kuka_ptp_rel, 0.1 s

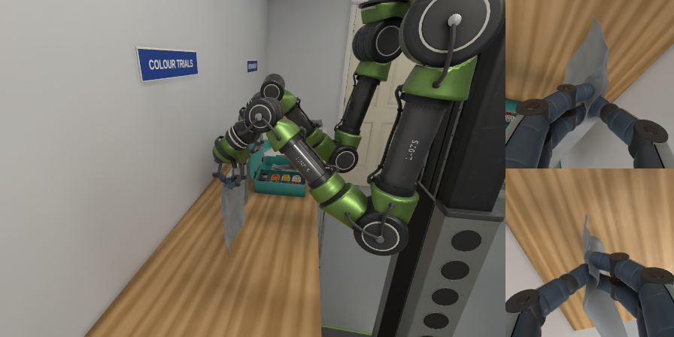R joints -18 6 134 -21 -100 -157, 477 -135 1192, 7 2 -100, -96 26 -7, 0, tips 0 -5 142, 12 8 145, -12 7 144. L joints -12 -1 137 -6 -87 -142, 480 101 1180, 18 -36 -91, 94 34 5, 0, tips 0 6 146, 12 -4 147, -12 -3 148. Torso joints 799. Base. Camera 283 736 1494, 19 -90 -38, -98 -20 0

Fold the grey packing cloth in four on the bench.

R: PTP_REL {A1 0.01, A2 -0.12, A3 0.07, A4 0.41, A5 0.00, A6 -0.18}
L: PTP_REL {A1 0.17, A2 0.13, A3 0.18, A4 0.20, A5 -0.49, A6 -0.59}
